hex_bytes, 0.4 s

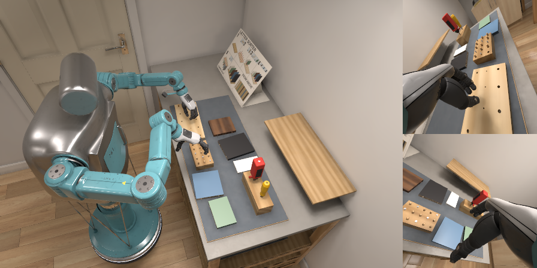R -41 962 697, 0 100 0, 100 0 -4, 96, tips 15 -12 123, 21 106 124, 4 106 125. L -64 1133 1051, -1 100 0, -77 -1 64, 15, tips 16 -32 125, 24 -62 125, 7 -62 126. Base. Camera 1219, 0 78 63, 100 0 0

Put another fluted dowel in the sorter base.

8008008008008008000008008008008008008008008008009C74087C68037EB7FED85800800800800800800800800800800800800
